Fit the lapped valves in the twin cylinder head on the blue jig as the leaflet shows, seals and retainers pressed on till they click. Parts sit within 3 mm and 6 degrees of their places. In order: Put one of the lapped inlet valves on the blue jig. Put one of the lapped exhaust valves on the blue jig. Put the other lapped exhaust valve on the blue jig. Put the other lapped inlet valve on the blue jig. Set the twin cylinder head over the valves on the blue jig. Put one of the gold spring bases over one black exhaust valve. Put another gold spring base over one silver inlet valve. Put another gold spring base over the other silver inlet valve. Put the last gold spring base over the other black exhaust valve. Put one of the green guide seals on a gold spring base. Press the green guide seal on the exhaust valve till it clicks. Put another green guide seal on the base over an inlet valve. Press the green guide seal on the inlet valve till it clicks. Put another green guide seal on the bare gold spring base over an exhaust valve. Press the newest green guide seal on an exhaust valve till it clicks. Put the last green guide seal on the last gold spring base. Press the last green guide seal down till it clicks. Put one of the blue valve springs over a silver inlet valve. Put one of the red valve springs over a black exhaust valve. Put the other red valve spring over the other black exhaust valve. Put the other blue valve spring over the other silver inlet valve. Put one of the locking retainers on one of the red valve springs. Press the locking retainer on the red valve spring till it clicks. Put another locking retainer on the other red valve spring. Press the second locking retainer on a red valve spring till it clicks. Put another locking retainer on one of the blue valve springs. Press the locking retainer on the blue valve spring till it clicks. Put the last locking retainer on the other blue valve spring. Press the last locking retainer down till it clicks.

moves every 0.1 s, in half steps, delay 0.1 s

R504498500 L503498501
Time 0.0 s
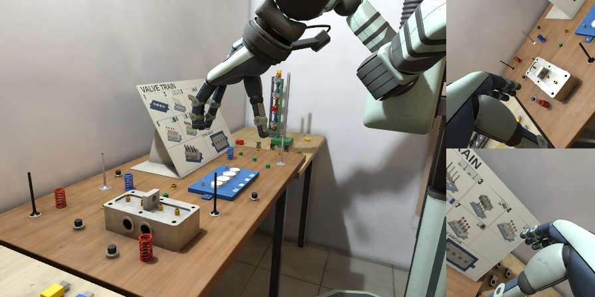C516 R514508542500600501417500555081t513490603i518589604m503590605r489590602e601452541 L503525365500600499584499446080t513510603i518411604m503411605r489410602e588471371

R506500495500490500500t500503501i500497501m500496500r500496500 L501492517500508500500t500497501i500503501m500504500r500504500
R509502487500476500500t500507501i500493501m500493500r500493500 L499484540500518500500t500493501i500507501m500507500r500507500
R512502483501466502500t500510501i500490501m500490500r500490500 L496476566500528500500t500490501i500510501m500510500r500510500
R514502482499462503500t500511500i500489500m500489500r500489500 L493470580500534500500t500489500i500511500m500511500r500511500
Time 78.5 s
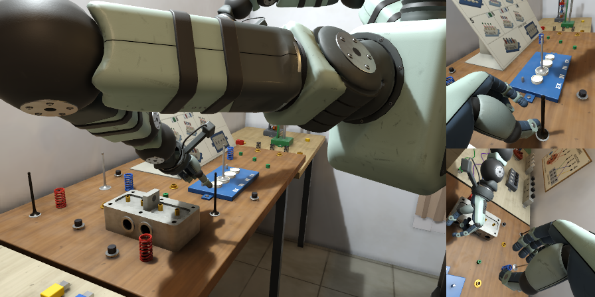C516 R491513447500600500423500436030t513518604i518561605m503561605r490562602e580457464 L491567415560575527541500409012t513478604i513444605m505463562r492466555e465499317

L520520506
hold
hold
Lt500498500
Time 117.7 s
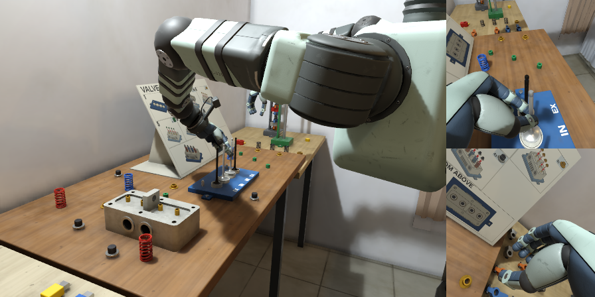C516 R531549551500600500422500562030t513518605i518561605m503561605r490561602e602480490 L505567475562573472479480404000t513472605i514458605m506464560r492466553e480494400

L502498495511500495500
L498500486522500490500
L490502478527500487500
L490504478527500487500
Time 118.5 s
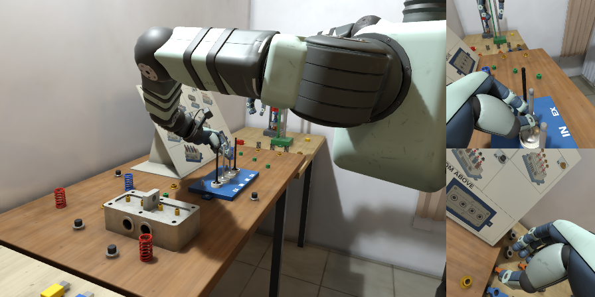C516 R531549551500600500422500562030t513518605i518561605m503561605r490561602e602480490 L504568472569571486478502402000t513472605i514458605m506464560r492466553e473499393

Lt500497499i500501500
Lt500499500i500501500
Lt500501500i500499500
hold
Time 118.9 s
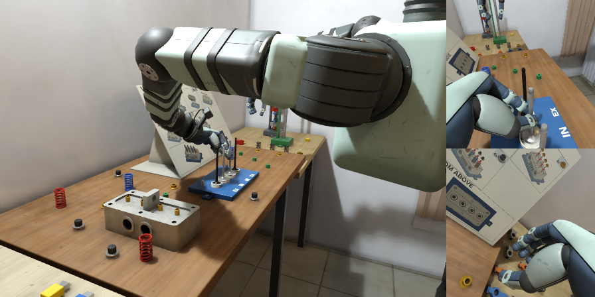C516 R531549551500600500422500562030t513518605i518561605m503561605r490561602e602480490 L504568472569571486478502402000t513472605i514457605m506464560r492466553e473499393

Lt500501500i500499500
Lt500501500i499497501
Lt500502500i499494501
Lt500506499i498487500m500500501r500500501
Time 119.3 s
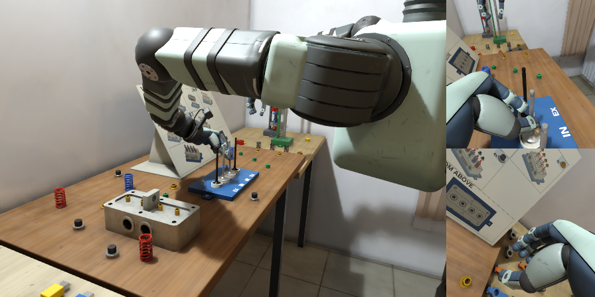C516 R531549551500600500422500562030t513518605i518561605m503561605r490561602e602480490 L504568472569571486478502402001t513475605i514458605m506464560r492466553e473499393

Lt500508499i498485499m500500502
Lt500506500i499488499r500500502
Lt500502500i499493500m500500502
Lt500499500
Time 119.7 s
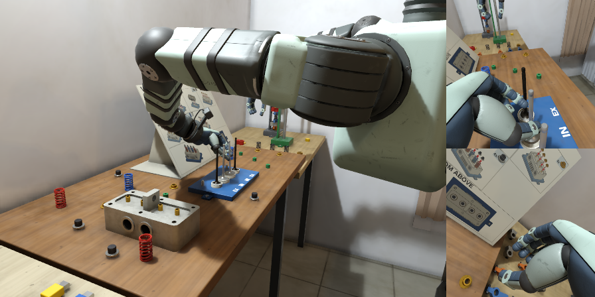C516 R531549551500600500422500562030t513518605i518561605m503561605r490561602e602480490 L504568472569571486478502402015t512482604i513444605m506464561r492466555e474499393

L496496497t500497500
L483482501t500497500
L465464505i500501500
L438458509
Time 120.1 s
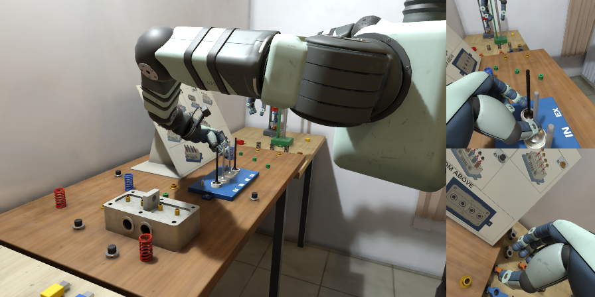C516 R531549551500600500422500562030t513518605i518561605m503561605r490561602e602480490 L502566473569571486478502402013t512479604i512443606m506464562r492466555e473499393

L419464511
L424478511
L443492509
L469498504
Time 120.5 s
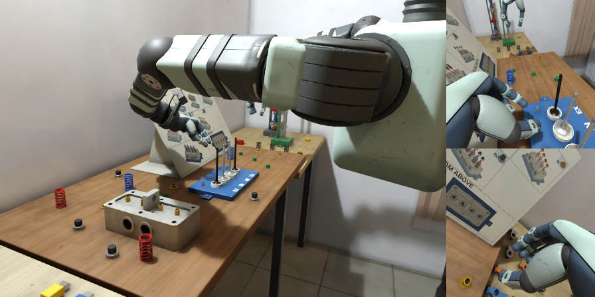C516 R531549551500600500422500562030t513518605i518561605m503561605r490561602e602480490 L486560476569571486478502402012t513478604i512443606m506464562r492466555e474503394

hold
hold
hold
hold
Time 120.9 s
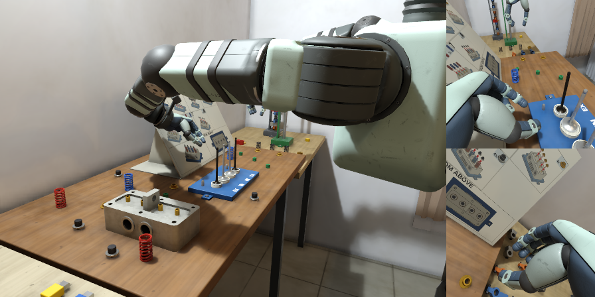C516 R531549551500600500422500562030t513518605i518561605m503561605r490561602e602480490 L484560476569571486478502402012t513478604i512443606m506464562r492466555e475506395

hold
L528496489500500504500
L553494482499498507500
L564490477499498507500
L558492477501500506500
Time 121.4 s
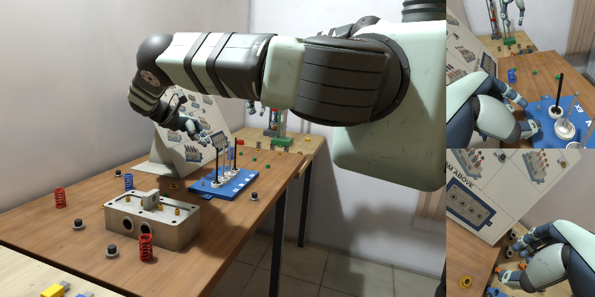C516 R531550551500600500422500562030t513518605i518561605m503561605r490561602e602480490 L489559475567573486479501402012t513478604i512443606m506464562r492466555e474500393

L535496486500500504500
L513498494
hold
hold
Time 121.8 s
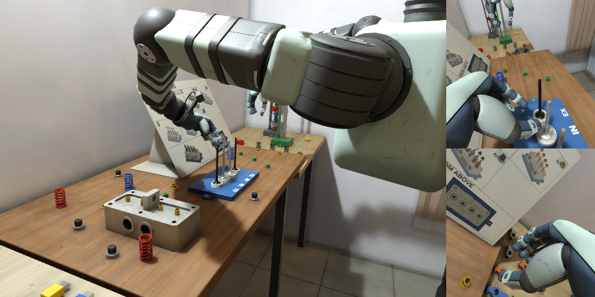C516 R531549551500600500422500562030t513518605i518561605m503561605r490561602e602480490 L496559472565575486479500402012t513478604i512443606m506464562r492466555e474492391

L517516494e496516502
L533534491502502499500
L537538489
L529532491
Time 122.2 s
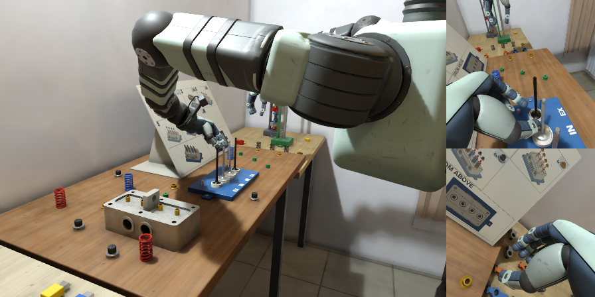C516 R531549551500600500422500562030t513518605i518561605m503561605r490561602e602480490 L500562472565575486479500402012t513478604i512443606m506464562r492466555e473494391

L517518494
hold
hold
Lt500499500i500503500
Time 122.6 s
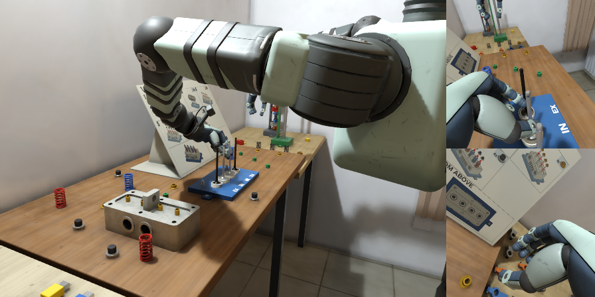C516 R531549551500600500422500562030t513518605i518561605m503561605r490561602e602480490 L504567471565575486478501402012t513478604i512443606m506464562r492466555e473495391

Lt500495500i501506500
Li501506500
Li501507500
Lt500496500i501506500
Lt500496500i501506500
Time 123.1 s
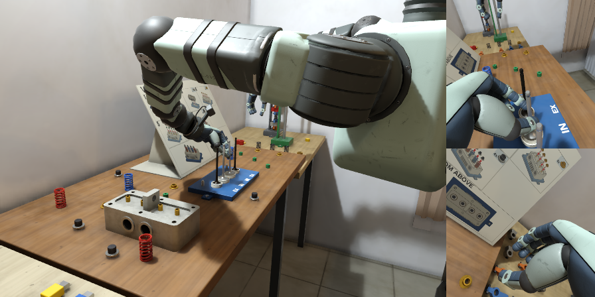C516 R531549551500600500422500562030t513518605i518561605m503561605r490561602e602480490 L504567471565575486478501402005t513474604i513449606m506464562r492466555e473495391

Lt500496500i501507499
Lt500495500
Lt500497500i500502500
Lt500497499i500503499m500500499
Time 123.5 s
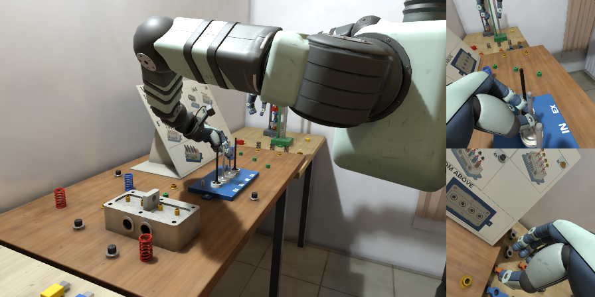C516 R531549551500600500422500562030t513518605i518561605m503561605r490561602e602480490 L504567471565575486478501402000t513471605i514455606m506464562r492466555e473495391

Lm500500498r500500499
Lt500496499i501506498r500500498
Li501505499m500500498
hold
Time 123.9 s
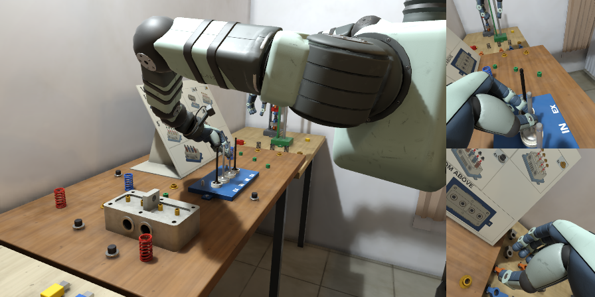C516 R531549551500600500422500562030t513518605i518561605m503561605r490561602e602480490 L504567471565575486478501402000t512470605i514456606m506464561r492466554e473495391

L501498497
L498496496
L497496495
L497498493
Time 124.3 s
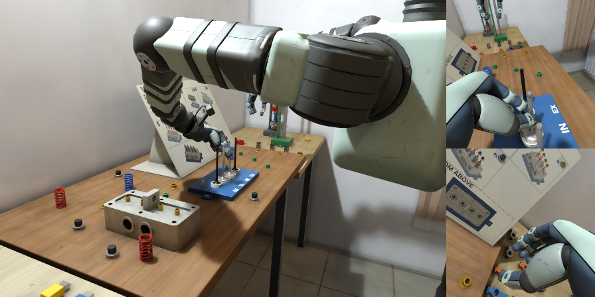C516 R531549551500600500422500562030t513518605i518561605m503561605r490561602e602480490 L503566471565575486478501402000t512470605i514456606m506464560r492466553e473495391

L500498496496500502500
L503500501492500506500
L505502506488500508500
L505502506488500508500
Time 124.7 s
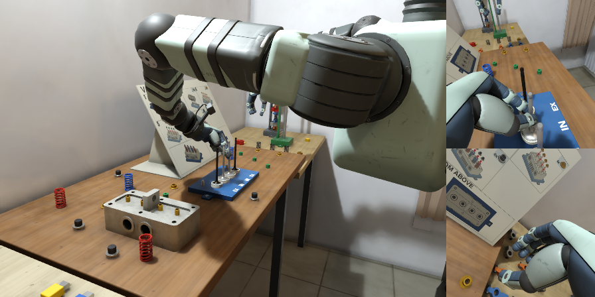C516 R531549551500600500422500562030t513518605i518561605m503561605r490561602e602480490 L503567471563576483478496402000t512470605i514456606m506464560r492466553e474494392

L504502503491500504500
hold
L501500497500500500500
hold
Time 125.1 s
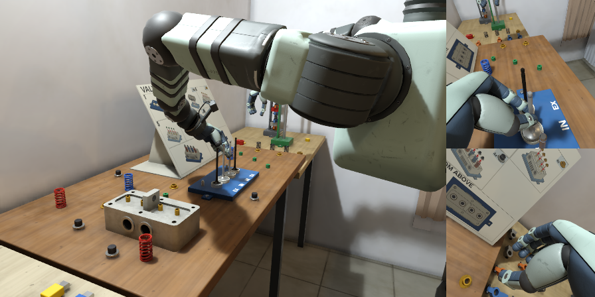C516 R531549551500600500422500562030t513518605i518561605m503561605r490561602e602480490 L504567472561576479479490403000t512470605i514456606m506464560r492466553e476493395

hold
hold
hold
L503502496
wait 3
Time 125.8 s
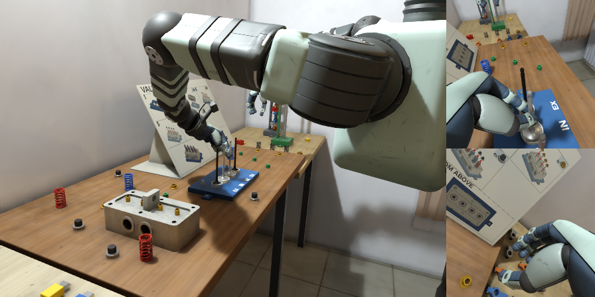C516 R531549551500600500422500562030t513518605i518561605m503561605r490561602e602480490 L504567472561577479479491403000t512470605i514456606m506464560r492466553e476493395

Lt501498499i500502499
Lt500499500i500501500
Lt500501500i500499500
hold
Lt500501500i500499500
Lt500502500i500498500
